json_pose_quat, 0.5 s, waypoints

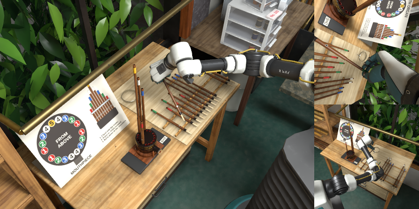R 404 -621 219, -27 -54 -80, 94 3 -34, 4, tips 15 37 124, 24 56 125, 7 56 125, -10 42 56, -22 42 51. Base. Camera 716 261 1136, -20 -62 -76, -95 31 0
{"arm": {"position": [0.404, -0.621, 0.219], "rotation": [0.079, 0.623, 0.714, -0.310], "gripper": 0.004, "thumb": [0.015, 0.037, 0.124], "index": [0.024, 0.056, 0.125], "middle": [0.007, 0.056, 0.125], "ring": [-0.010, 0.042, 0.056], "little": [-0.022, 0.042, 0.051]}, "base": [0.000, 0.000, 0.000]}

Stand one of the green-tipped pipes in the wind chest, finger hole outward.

{"arm": {"position": [0.416, -0.624, 0.212], "rotation": [0.072, 0.622, 0.715, -0.312], "gripper": 0.000, "thumb": [0.016, 0.049, 0.120], "index": [0.022, 0.051, 0.123], "middle": [0.006, 0.049, 0.122], "ring": [-0.010, 0.041, 0.057], "little": [-0.021, 0.041, 0.052]}, "base": [0.001, 0.000, 0.000]}
